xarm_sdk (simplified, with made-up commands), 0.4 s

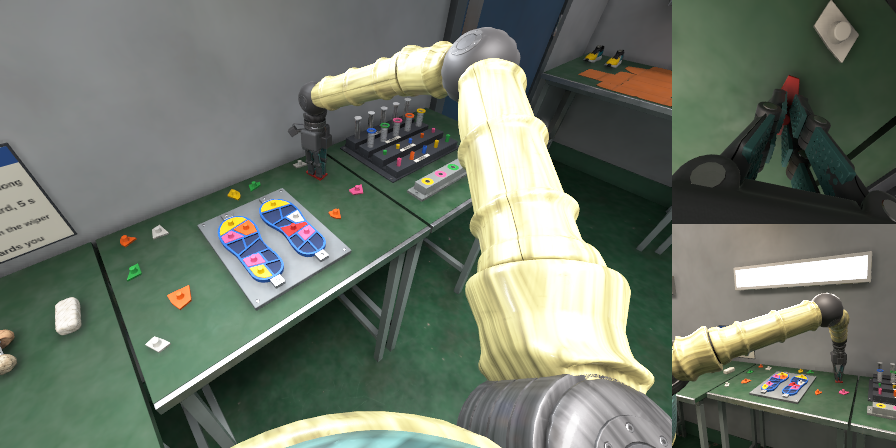R 901 -476 885, 0 1 -100, 44 -90 -1, 7. Base. Camera 120 -46 1481, 61 -39 -69, -54 -84 0
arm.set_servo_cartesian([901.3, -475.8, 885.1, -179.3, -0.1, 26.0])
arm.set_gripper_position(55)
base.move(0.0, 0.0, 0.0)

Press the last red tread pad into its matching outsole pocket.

arm.set_servo_cartesian([868.9, -429.6, 935.9, -179.2, -0.3, 36.5])
arm.set_gripper_position(0)
base.move(-0.1, 0.0, 0.0)
